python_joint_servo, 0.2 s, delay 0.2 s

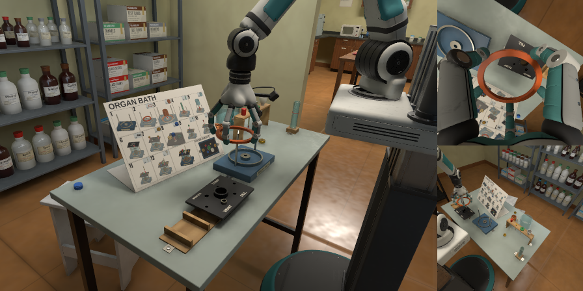R joints -36 17 124 0 39 -18, 405 256 221, 0 0 -100, 59 81 0, 115, tips 0 -67 147, 63 -21 146, 38 52 147, -38 52 146, -63 -21 146. Torso joints 771. Base. Camera 119 1001 552, 37 -82 -43, -90 -43 5
arm.servo_j([-0.634, 0.303, 2.160, 0.004, 0.675, -0.313])
arm.gripper.move(0.115)
arm.move_thumb(0.000, -0.067, 0.147)
arm.move_index(0.063, -0.021, 0.146)
arm.move_middle(0.038, 0.052, 0.147)
arm.move_ring(-0.038, 0.052, 0.146)
arm.move_little(-0.063, -0.021, 0.146)
torso.move(0.771)
base.move(0.000, 0.000, 0.000)

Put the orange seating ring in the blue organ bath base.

arm.servo_j([-0.433, 0.108, 2.253, 0.002, 0.779, -0.582])
arm.gripper.move(0.101)
arm.move_thumb(0.000, -0.061, 0.147)
arm.move_index(0.048, -0.016, 0.146)
arm.move_middle(0.030, 0.042, 0.147)
arm.move_ring(-0.030, 0.041, 0.146)
arm.move_little(-0.048, -0.016, 0.146)
